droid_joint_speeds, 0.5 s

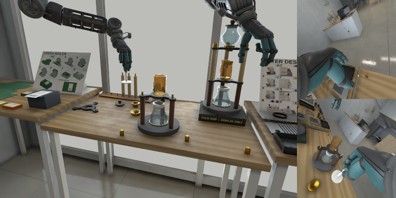R joints -41 19 -73 108 104 74 -92, 14 23 1005, 7 0 -100, 100 0 7, 7, tips 15 33 124, 24 54 125, 6 57 126, -10 42 57. L joints -5 59 -25 115 23 -51 46, 449 327 1073, 0 -1 -100, -100 1 0, 69, tips 15 -5 125, 24 -89 126, 6 -89 125, -10 -40 66. Torso joints 659. Base. Camera 859 -290 1146, -84 44 -32, 46 89 1

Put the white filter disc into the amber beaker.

[0.16, -0.48, 0.10, 0.18, 0.23, 0.09, -0.72, 1.00, 0.000, 0.000, 0.000, 0.000, 0.000, 0.000, 0.000, 0.000, 0.000, 0.000, 0.000, 0.000, 0.00, 0.00, 0.00, 0.00, 0.00, 0.00, 0.00, 0.28, 0.000, 0.000, 0.000, 0.000, 0.000, 0.000, 0.000, 0.000, 0.000, 0.000, 0.000, 0.000, 0.000, 0.000, 0.000, 0.000]
